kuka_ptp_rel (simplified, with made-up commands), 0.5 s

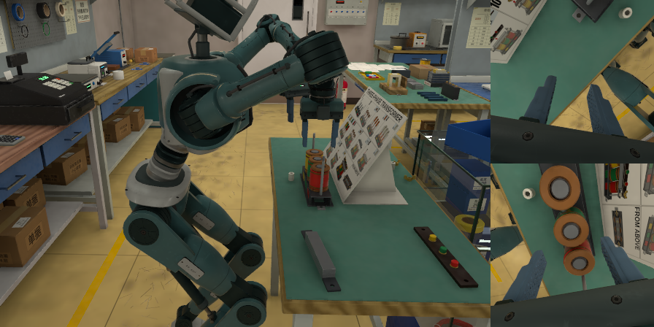R joints 122 27 -107 117 -65 77 -7, 353 -64 149, 1 0 -100, 100 -2 1, 68. L joints 130 45 -111 131 116 -77 14, 313 140 163, 2 -3 -100, -90 -43 -1, 40. Torso joints 251. Base. Camera 158 -1161 525, -1 93 -37, 100 1 0

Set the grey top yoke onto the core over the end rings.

R: PTP_REL {A1 3.64, A2 16.25, A3 -0.71, A4 7.45, A5 0.24, A6 5.82, A7 -9.33}
R: GRIP(47.9)
L: PTP_REL {A1 0.39, A2 -20.02, A3 -3.02, A4 2.16, A5 -5.93, A6 15.73, A7 50.05}
